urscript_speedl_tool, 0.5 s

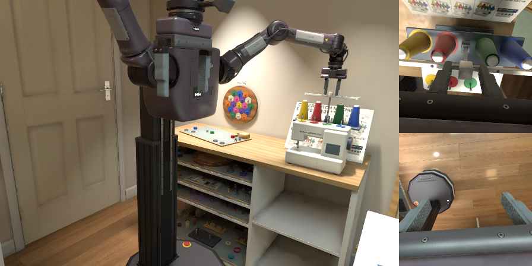R -28 50 535, 0 100 0, -59 0 -80, 110. L 671 135 1392, 1 100 2, 80 0 -59, 41. Base. Camera 1251, 1 25 97, 100 -3 0

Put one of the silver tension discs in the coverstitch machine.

speedl(in_tool([0.000, 0.000, 0.000, 0.00, 0.00, 0.00]), a=5) # right
rq_move(0) # right
speedl(in_tool([-0.001, -0.014, -0.041, 0.00, 0.00, 0.00]), a=5) # left
rq_move(159) # left
set_base([0.000, 0.000, 0.000])
